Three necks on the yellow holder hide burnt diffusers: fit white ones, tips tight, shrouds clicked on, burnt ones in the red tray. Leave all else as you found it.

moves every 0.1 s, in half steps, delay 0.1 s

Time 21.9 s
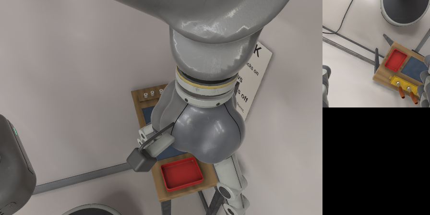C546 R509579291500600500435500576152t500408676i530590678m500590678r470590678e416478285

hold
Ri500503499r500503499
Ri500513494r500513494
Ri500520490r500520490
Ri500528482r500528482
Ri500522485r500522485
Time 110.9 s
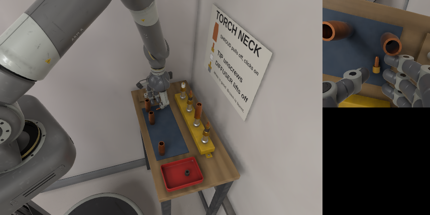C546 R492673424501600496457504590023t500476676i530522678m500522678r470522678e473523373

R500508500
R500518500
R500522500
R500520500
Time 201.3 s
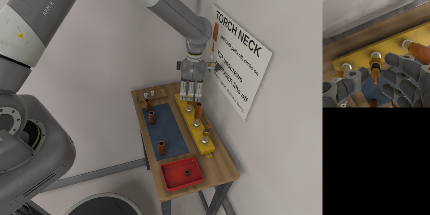C546 R526650414499600499473499404021t500476676i530521678m500521678r470521678e452521389

R500502500498616499500t500505500i500495500m500495500r500495500
R500500500501600498500t500505500i500497500m500495500r500497500
R500500500501554498500t500502500i500500501m500499500r500500501
R500500500500500500500t500504498i500499499m500498498r500499499
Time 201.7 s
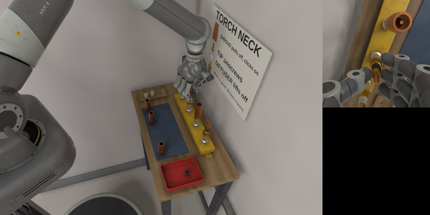C546 R526650414500600500413500451012t500481676i530515678m500517679r470514678e445527396

R501500498499440502500t500508496i500497498m500496497r500498498
R501500498500398500500t500511496i500495498m500494498r500496498
R498498499500384500500t500510496m500494498
R498498499500384500500m500493498r500497499
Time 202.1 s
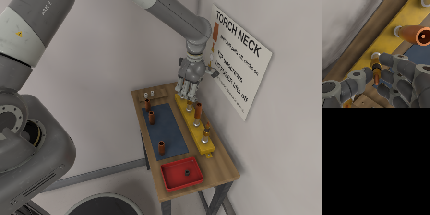C546 R526651414500600500439499420011t500483675i530513677m500517678r470513677e448525393

R499500497502384501500i500498500m500492498
R499498497502384501500r500498500
R499498497500384500500
R499498497500384500500
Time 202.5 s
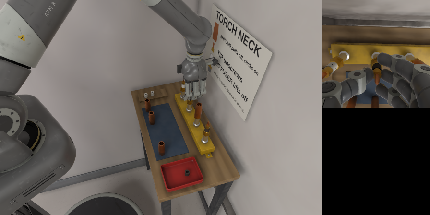C546 R526651415500600500535500406010t500484675i530510676m500517678r470510676e455519385

R501498498501384503500t500509497r500499500
R501500498501384503500m500491497
R501498498502384501500i500499500
R501498498502384501500t500510496r500499500
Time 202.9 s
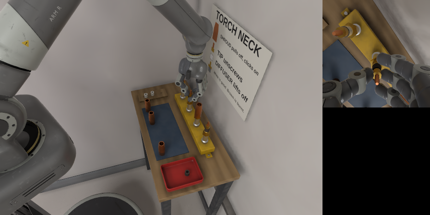C546 R525651414499600499595500469010t500484675i530509676m500517678r470509676e462516378

R503500499500384500500m500490497
R503500499500384500500
R502498501502384501500
R502498501501386503500
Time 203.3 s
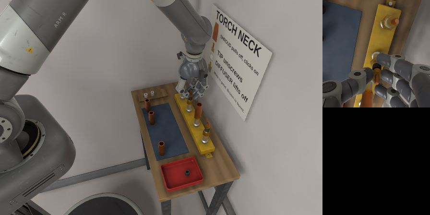C546 R526650414500600499583500555010t500484675i530508676m500517678r470508676e468514370

R502500501501384503500
R502500501500384500500
R501498503500388500500
R499500502502390501500
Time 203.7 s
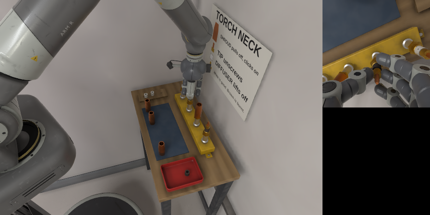C546 R526650414500600499509501600010t500484675i530508676m500517679r470508676e474515362

R499500502501390503500
R499500502499390502500
R499500502500392500500
R497498501500394500500
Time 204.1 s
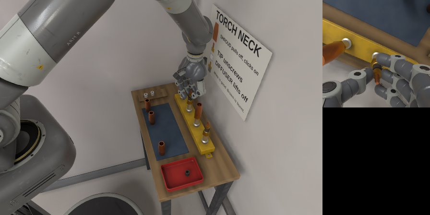C546 R526650414500600499431500573010t500484675i530508676m500517679r470508676e480517356

R497500501500394500500
R497500501499396502500
R497500501499424502500
R497500501502466501500
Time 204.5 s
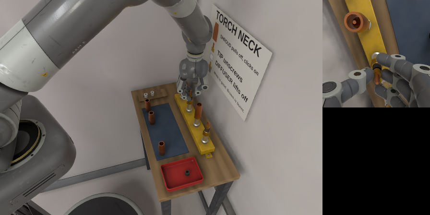C546 R526650414500600499400500503010t500484675i530508676m500517679r470508676e484519350

hold
hold
Rt500507498m500493498
R497500501500506500500t500502499m500498499
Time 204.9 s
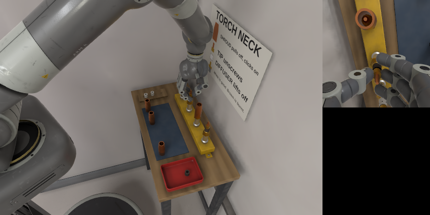C546 R526650414500600500400500495010t500484675i530508676m500517679r470508676e485519349

R498498499498544499500t500499500i500501500m500501500r500501500
R498496499498584499500t500498500i500503500m500503500r500503500
R498496499500602500500t500497500i500504500m500504500r500504500
R498496499500608500500t500496499i500506500m500505499r500506500
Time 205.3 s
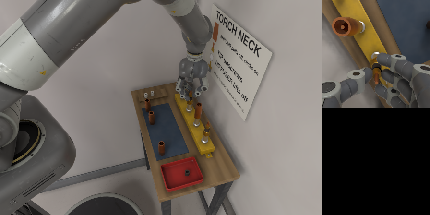C546 R526650414500600499404500527014t500482676i530509676m500518679r470509676e483518351

R498496499500610500500t500493499i500510501r500510501
R500496500498608499500t500494500i500510502m500502500r500510502
R500496500498608499500t500497500
R500496500500608500500i500504501r500504501
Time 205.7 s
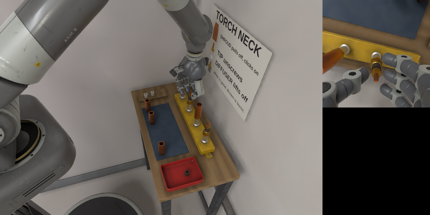C546 R526649414500600499465500594025t500475675i530520678m500523678r470519677e478515357

R501496498500608500500
R503494499498608499500
R499494502498608499500r500501500
R499496502500608500500
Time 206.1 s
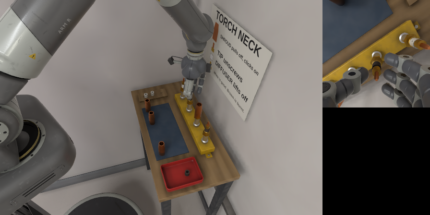C546 R526648414499600499547501588025t500475675i530522678m500523678r470522678e473514363

R500498500501608498500e480496523
R501498498498608499500
R499496497498608499500
R499496502500608500500
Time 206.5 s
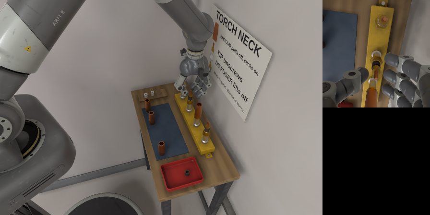C546 R526648414499600499597501524025t500475675i530522678m500523678r470522678e468513369

R500496500501608498500
R501498498498608499500t500503500i500496500m500496500r500497500
R500498500498608499500t500504500m500495500r500496500
R499498502500608500500i500496500r500496500
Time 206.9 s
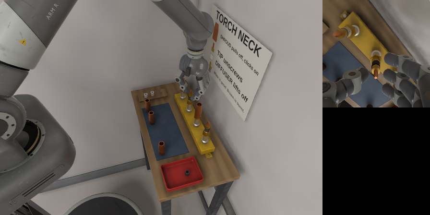C546 R526647414499600499588500453024t500475675i530522678m500522678r470522678e461514376

R500500500500608500500t500501500i500499500m500499499r500500501
R501500498498608499500t500503499i500498499m500497499r500499500
R500500500498606499500t500500501i500499500m500499500
R497500501498608499500t500503499i500498499m500497499r500498499
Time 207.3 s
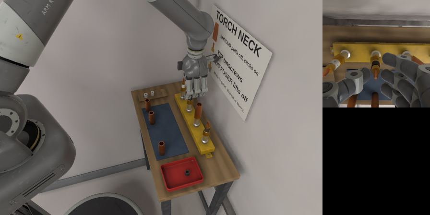C546 R526647414499600500513500401016t500479675i530518678m500518678r470519678e455517384

R500500500499608497500t500503501i500496501m500496501r500495500
R500500500499608497500t500504500i500496500m500495500
R500502500500608500500i500496500r500496500
R500502500500602500500t500504500i500495500m500494500r500495500
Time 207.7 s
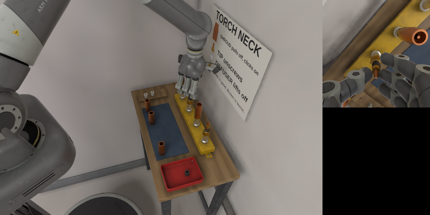C546 R526647414500600500444500417010t500481676i530515678m500515678r470516678e448521391

R500500500498564499500t500504500i500495500m500499500r500495500
R500500500500516500500t500504500i500495500r500495500
R500500500500456500500t500499500i500495500r500495500
R501500498500406500500t500502500i500499500m500496499r500500499
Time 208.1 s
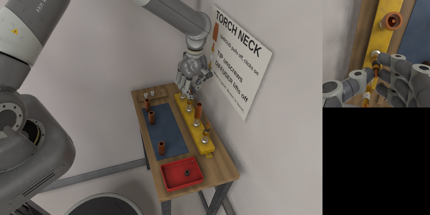C546 R526647414500600500414500449006t500485676i530509678m500513679r470510678e444525396

R501500498500386500500t500504498i500499499m500494498r500499499
R501500498500384500500t500508496i500498498m500493497r500498498
R500498500501384503500t500508496m500494498
R500498500501384503500t500508497i500498499m500493498
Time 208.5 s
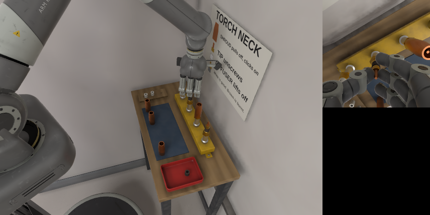C546 R526647414500600499482499402004t500485675i530507677m500512678r470508677e450520389

R500498500502384501500
R498498499502384501500
R500498500500384500500
R500500500502384501500
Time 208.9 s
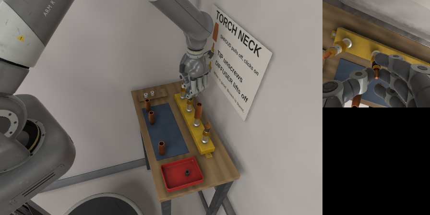C546 R526647414499600499566500425004t500486675i530506676m500513679r470507676e457515381

R501500498502386501500
R501498498502386501500
R500500500502384501500
R500500500500384500500
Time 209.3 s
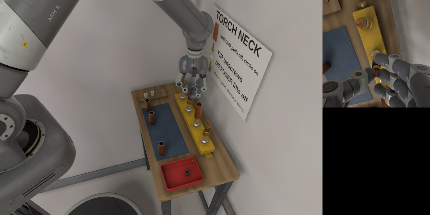C546 R526647414500600499600500493004t500486675i530505676m500513679r470507676e464513373

R500498500499384502500
R500500500501384503500
R501500498501388503500
R499500497500390500500m500491496r500499500
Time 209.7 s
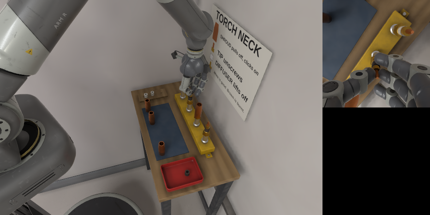C546 R526647414500600500559501581003t500487675i530505676m500513679r470507676e470512366

R498500499500390500500
R500500500501390503500
R500500500501390503500
R501500498500390500500
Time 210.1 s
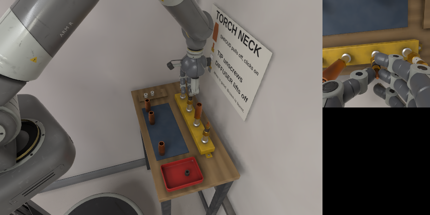C546 R526647414499600500478500598003t500487675i530505676m500513679r470506676e476513359

R500500500500390500500
R500500500500392500500
R500500500502396501500
R500500500502396501500
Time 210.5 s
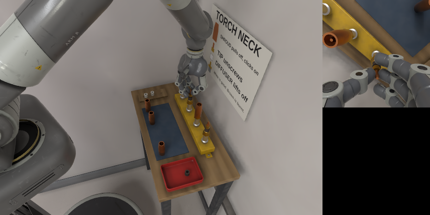C546 R526647414500600499412500548003t500487675i530505676m500513679r470506676e480515353

R500496500500408500500
R500488500500448500500
R500482500
hold
